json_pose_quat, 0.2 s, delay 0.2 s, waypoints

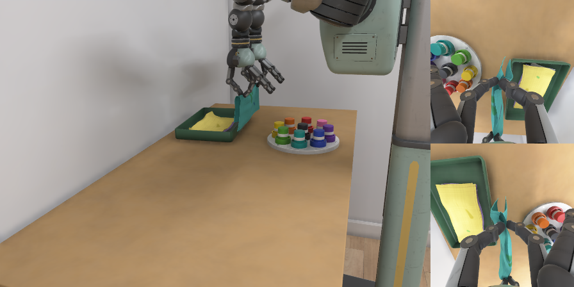R 444 -231 180, 0 0 -100, -99 -15 0, 0, tips 0 -4 142, 23 102 129, 0 13 148, -23 102 129. L 420 -39 182, 0 1 -100, 99 14 0, 0, tips 0 3 141, 23 -103 129, 0 -13 148, -23 -103 129. Base. Camera -68 1141 443, 42 -84 -33, -90 -44 -4
{"right": {"position": [0.444, -0.231, 0.180], "rotation": [0.001, 0.758, -0.652, -0.002], "gripper": 0.000, "thumb": [0.000, -0.004, 0.142], "index": [0.023, 0.102, 0.129], "middle": [0.000, 0.013, 0.148], "ring": [-0.023, 0.102, 0.129]}, "left": {"position": [0.420, -0.039, 0.182], "rotation": [0.001, -0.654, -0.756, -0.003], "gripper": 0.000, "thumb": [0.000, 0.003, 0.141], "index": [0.023, -0.103, 0.129], "middle": [0.000, -0.013, 0.148], "ring": [-0.023, -0.103, 0.129]}, "base": [0.000, 0.000, 0.000]}

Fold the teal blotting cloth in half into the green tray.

{"right": {"position": [0.446, -0.251, 0.181], "rotation": [0.002, 0.758, -0.653, -0.001], "thumb": [0.000, 0.003, 0.138], "index": [0.023, 0.103, 0.129], "middle": [0.000, 0.005, 0.145], "ring": [-0.023, 0.103, 0.129]}, "left": {"position": [0.420, -0.059, 0.183], "rotation": [0.000, -0.654, -0.756, -0.002], "thumb": [0.000, -0.003, 0.138], "index": [0.023, -0.103, 0.128], "middle": [0.000, -0.005, 0.145]}}
